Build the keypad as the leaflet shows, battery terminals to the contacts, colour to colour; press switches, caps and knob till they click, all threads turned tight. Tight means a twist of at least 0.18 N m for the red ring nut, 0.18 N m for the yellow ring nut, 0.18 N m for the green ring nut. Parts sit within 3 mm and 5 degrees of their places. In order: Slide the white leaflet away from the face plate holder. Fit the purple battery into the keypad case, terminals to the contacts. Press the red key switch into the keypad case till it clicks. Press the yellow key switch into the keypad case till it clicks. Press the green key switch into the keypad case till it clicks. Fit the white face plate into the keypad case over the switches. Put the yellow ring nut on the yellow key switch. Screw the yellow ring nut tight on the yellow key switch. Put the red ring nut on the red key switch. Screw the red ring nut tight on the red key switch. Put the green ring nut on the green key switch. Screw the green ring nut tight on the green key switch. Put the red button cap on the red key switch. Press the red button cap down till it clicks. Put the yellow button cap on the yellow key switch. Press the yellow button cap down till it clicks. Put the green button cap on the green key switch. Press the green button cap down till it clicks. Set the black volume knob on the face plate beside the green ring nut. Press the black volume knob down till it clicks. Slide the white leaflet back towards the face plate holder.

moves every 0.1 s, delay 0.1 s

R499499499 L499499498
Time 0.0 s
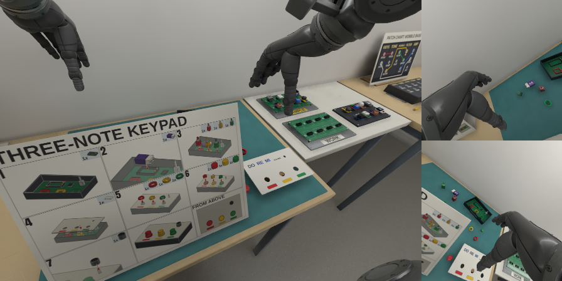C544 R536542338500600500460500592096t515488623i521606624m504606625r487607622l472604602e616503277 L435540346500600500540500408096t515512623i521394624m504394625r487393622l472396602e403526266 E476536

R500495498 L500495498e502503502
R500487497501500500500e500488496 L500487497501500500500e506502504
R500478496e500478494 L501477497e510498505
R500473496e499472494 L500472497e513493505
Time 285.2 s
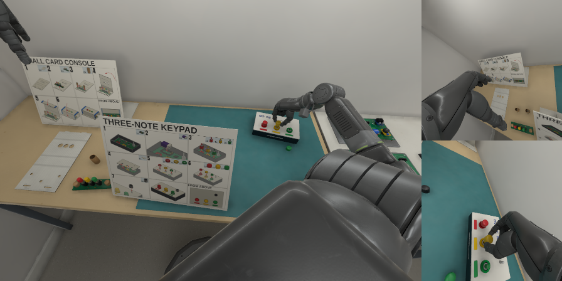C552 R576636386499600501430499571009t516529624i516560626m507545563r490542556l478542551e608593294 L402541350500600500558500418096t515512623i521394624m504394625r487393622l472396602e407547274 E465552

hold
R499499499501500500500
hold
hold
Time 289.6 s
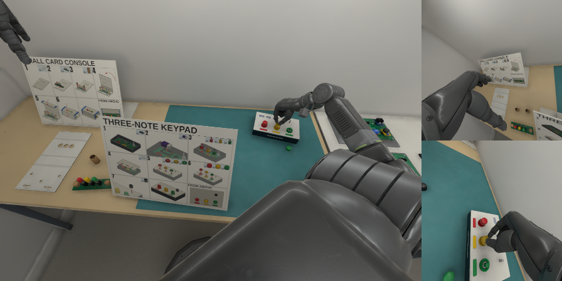C552 R577637387500600501431500572000t515541625i516556625m507543574r490541566l479539559e608593295 L402541350500600500558500418096t515512623i521394624m504394625r487393622l472396602e407546274 E465552

R500506499t500503499i500497500
R500508499t501513495i502489495m500500498r500500499l500500499
R500510499t502525489i504477489m500500497r500500497l500500497
R500512499t503532485i506472485m500500497
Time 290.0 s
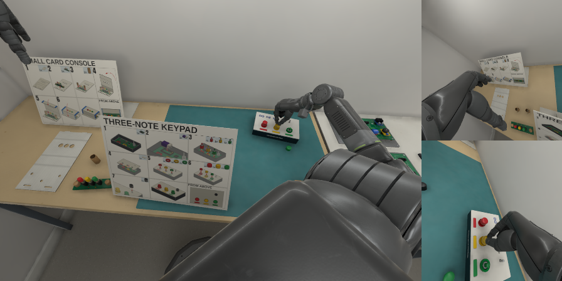C552 R577638388500600501431499572000t516541625i517553626m507543574r490541566l479539559e608594296 L402541351500600500558500418096t515512623i521394624m504394625r487393622l472396602e407547275 E465552

R500515499t502528487i504476488m500500497r500500497l501500497
R500517499t503529486i505476487m500500497r499500497l501501498
R500519499t503530486i505475487m500500497l500501498
R500501501t503531485i505474486m500500497r500500497l500500498
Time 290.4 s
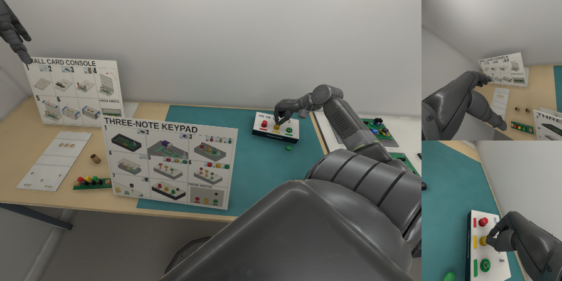C552 R577638389500600502431499572000t515542625i517551625m507544570r490541562l479540555e608594297 L402541351500600500558501418096t515512623i521394624m504394625r487393622l472396602e408547276 E465552

R500501501499500500500t504532484i506473485m500500497l500500498
Rt505531484i506471484m500500497r500501497l500501498
Rt505533483i506471483m500500497
Rt505534482i507470482m500501498l500501499
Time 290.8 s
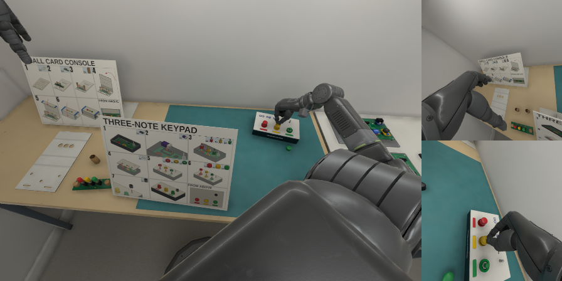C552 R577638388500600500431499572000t515543624i517551625m507544566r490541559l479540553e607594296 L402541351499600500558500418096t515512623i521394624m504394625r487393622l472396602e407546274 E465552

Rt505535481i506469481m500501498r500501498l500501499
R500498497t505530484i506473484m500501500r500501499
R501491495t503510494i502492495m500499504r500500502l501499502
R505489488t502482500i499518501m500500506r500499504l500499503
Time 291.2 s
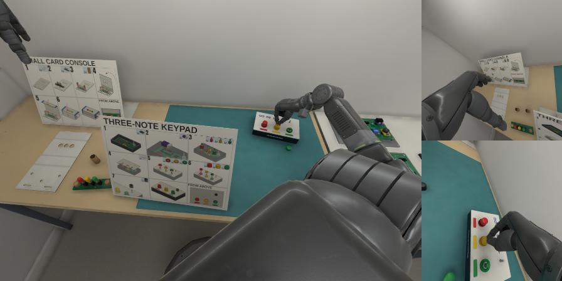C552 R577638388500600501431499572000t513543624i517551625m507545564r490542557l478542552e608594296 L402541351500600500558500418096t515512623i521394624m504394625r487393622l472396602e407546275 E465552

R511495474t502470500i499528501m499500506r500498507l500498504
R517506463m499500506
R518514461t500484500i499514500m500500502r500500504
R516518465i499503500m500499503r500500502l500500502
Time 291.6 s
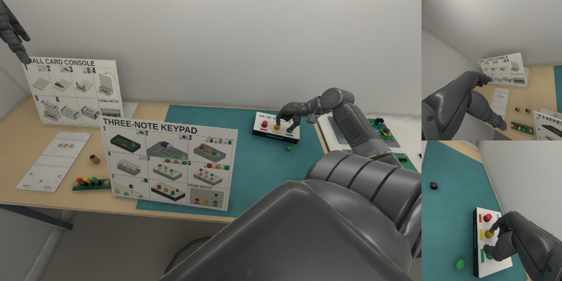C552 R581636380500600501431499572019t515524624i516572626m506544570r490540562l478540555e610595285 L402541350500600500558500418096t515512623i521394624m504394625r487393622l472396602e407546274 E465552

R513518473t500499500r500500502
R509515481t500501500m500500502
R504512488l501500502
R501508494
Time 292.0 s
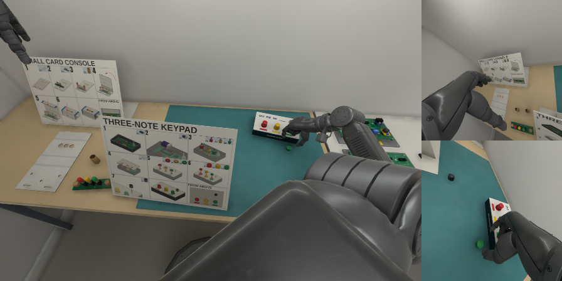C552 R587644366500600501431499572032t515514624i515579626m506543574r490540566l478540557e609598274 L402541351500600500558500418096t515512623i521394624m504394625r487393622l472396602e407546274 E465552

Rt500501500i500499499
R500500499
hold
hold
R499506499t500505500i500496500
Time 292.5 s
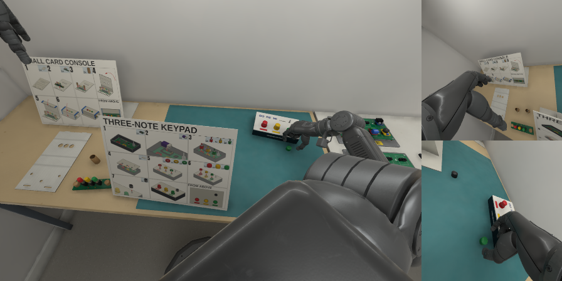C552 R588647365500600501431499572030t515516624i515578625m506544574r490540566l479540559e608599272 L402541351500600500558500418096t515512623i521394624m504394625r487393622l472396602e407546274 E465552

R500512499
R500514499i500496500
R499512500t500503500i500496500
R499509500t500503500i500496500
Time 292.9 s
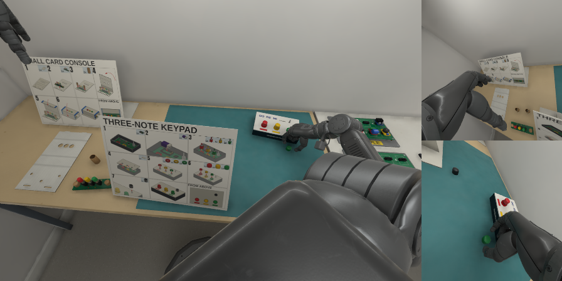C552 R588651365500600501431499572024t515520624i515574625m506544574r490540566l479540559e607600272 L402541351500600500558500418096t515512623i521394624m504394625r487393622l472396602e407546274 E465552

R499505500i500496500
Rt500503500i500496500
Rt500503500i500496500
R500499499t500503500i500496500
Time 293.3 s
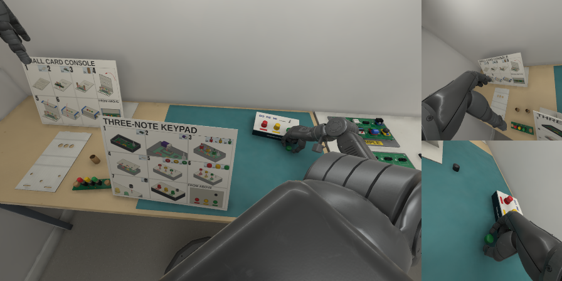C552 R588654365500600501431499572019t515523624i515570625m506544574r490540566l479540559e606601272 L402541351500600500558500418096t515512623i521394624m504394625r487393622l472396602e407546274 E465552

Rt500503500i500496500
Rt500503500i500496500
Rt500503500i500496500
Rt500504500i500496500
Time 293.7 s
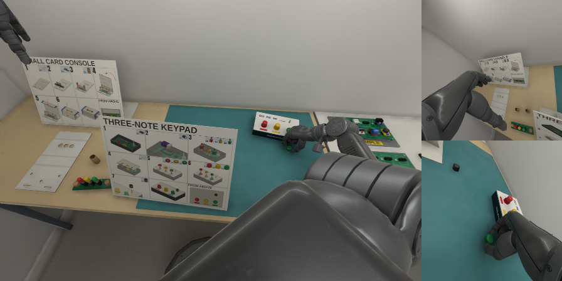C552 R588654365500600501431499572014t515526624i516565625m506544574r490540566l479540559e606601272 L402541351500600500558500418096t515512623i521394624m504394625r487393622l472396602e407546274 E465552

Ri500495500
Rt499504500i500495500
Rt500501500i500497499
Rt500506499i501493498m500500498r500500499
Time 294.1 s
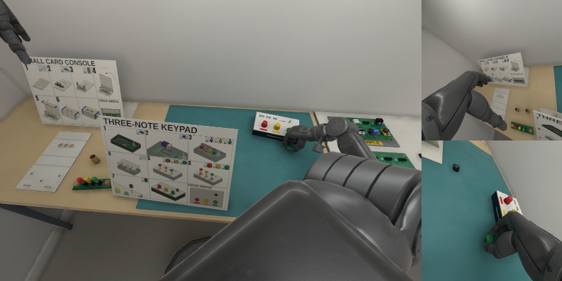C552 R588654365500600501431499572010t515529624i515563626m506544574r490540566l479540559e607601272 L402541351500600500558500418096t515512623i521394624m504394625r487393622l472396602e407546274 E465552

Rt501511497i502489496m500500497r500500497l500500497
Rt501513496i502488496m500500497
Rt501514496i502487496m500500497r500500497
Rm500500497r500500497l501501498
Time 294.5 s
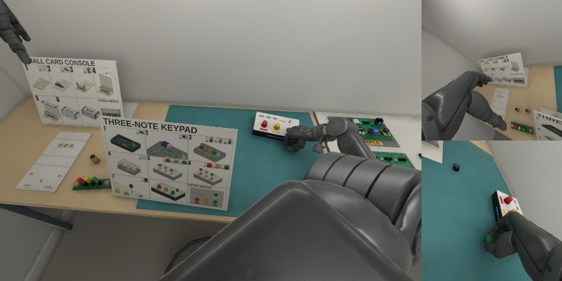C552 R588654365500600501431499572008t515529624i516561625m506544572r490540564l479540557e606601272 L402541351500600500558500418096t515512623i521394624m504394625r487393622l472396602e407546274 E465552

Rm500500497r500500497l501501498
R499498500m500500497r500500497l501501498
R499493500m500500497r500500497l500500498
R499486500499501500500
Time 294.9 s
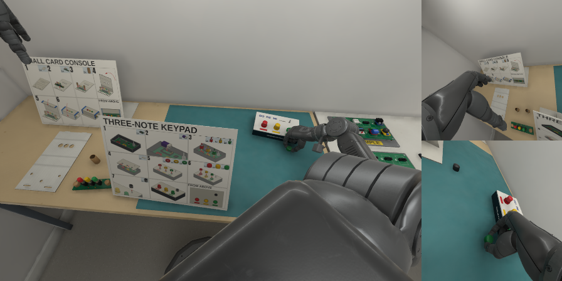C552 R588654365500600501431499572008t515530624i516561625m506544568r490540560l479541554e606601272 L402541351500600500558500418096t515512623i521394624m504394625r487393622l472396602e407546274 E465552

R500476502499505500500m500500497r500501498l500500498
R500468507500508500500
R501467520500511500500
R503470532500512500500t502513496m500501498r499501499l500501499
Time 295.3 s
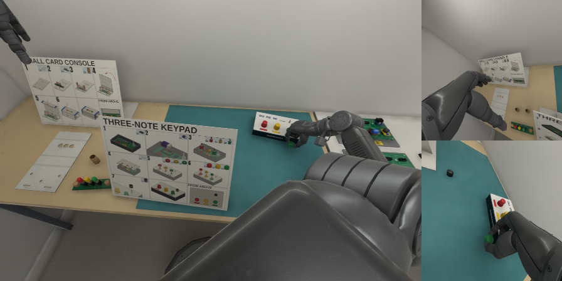C552 R588645366500600500435500576008t515530624i516561625m507544565r491541558l479541552e608599273 L402541351500600500558500418096t515512623i521394624m504394625r487393622l472396602e407546274 E465552

R503480535500511500500
R503491531500509500500
R502499522500507499500r500501499
R501502513501504499500
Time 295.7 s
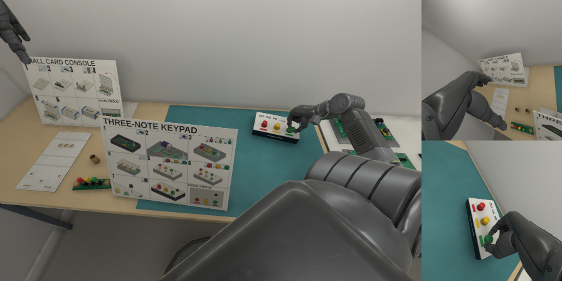C552 R590637379499600500448500586009t516530624i515561625m507545563r490541557l478542551e609596284 L402541351500600500558500418096t515512623i521394624m504394625r487393622l472396602e407546274 E465552

R500501505501502500500
hold
hold
hold
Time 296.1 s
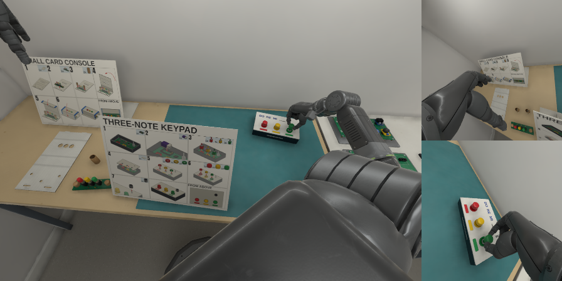C552 R590638383500600500452500588009t516530624i515561625m507545563r490542556l478542551e609596286 L402541350500600500558500418096t515512623i521394624m504394625r487393622l472396602e407547274 E465552

hold
R500502499
R500504499
R499505499
R499504499
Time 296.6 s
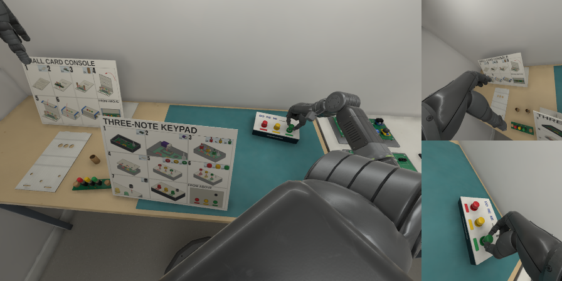C552 R591639383500600500452500588009t516530624i515561625m507545563r490542556l478542551e608596286 L402541350500600500558500418096t515512623i521394624m504394625r487393622l472396602e407546274 E465552

R499504499
R499499499
hold
hold
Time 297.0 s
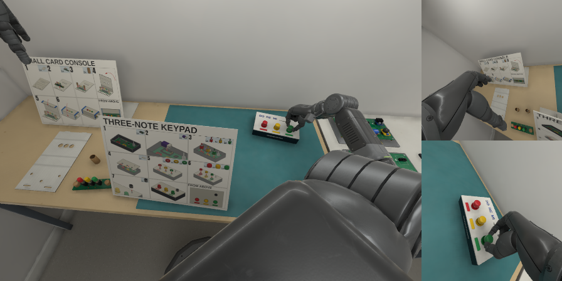C552 R590641383500600500452500588009t516530624i515561625m507545563r490542556l478542551e608597286 L402541350500600500558500418096t515512623i521394624m504394625r487393622l472396602e407546274 E465552

R500498499
hold
hold
hold
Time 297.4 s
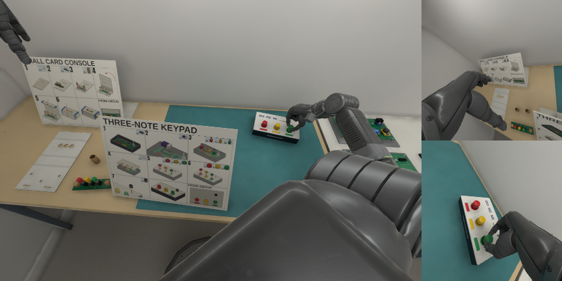C552 R591640383500600500452500588009t516530624i515561625m507545563r490542556l478542551e608597286 L402541350500600500558500418096t515512623i521394624m504394625r487393622l472396602e407546274 E465552

R499499499
R499501499
R499502499
R500502499
R500501499
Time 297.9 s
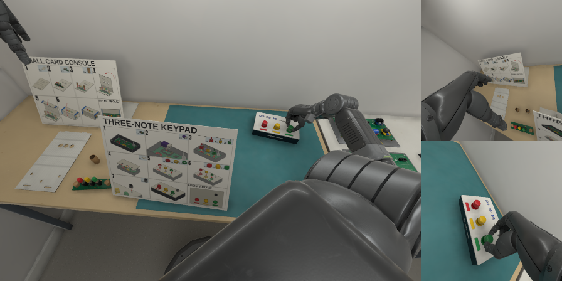C552 R590641383500600500452500588009t516530624i515561625m507545563r490542556l478542551e608597286 L402541350500600500558500418096t515512623i521394624m504394625r487393622l472396602e407546274 E465552

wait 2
Rt500509498i501491497
Rt500503499i500497499
Rt500499500i500501500
Rt500499500i500501500
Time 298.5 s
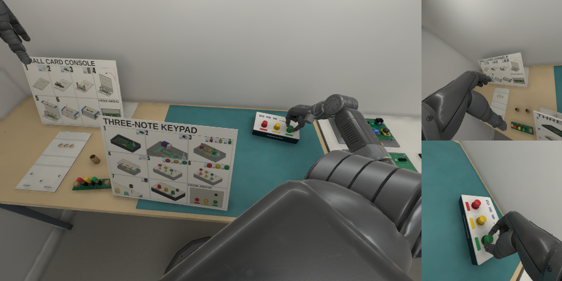C552 R591641383500600500452500588010t516529624i515562626m507545563r490542556l478542551e608597286 L402541351500600500558500418096t515512623i521394624m504394625r487393622l472396602e407546274 E465552

Rt500498500i500502500
Rt500498500i500502500
Rt500497500i500503500
Rt500499500i500504500m500499503r500499502l500499501
R499497499r500499504l501497503
R499493499m500499507l500498505
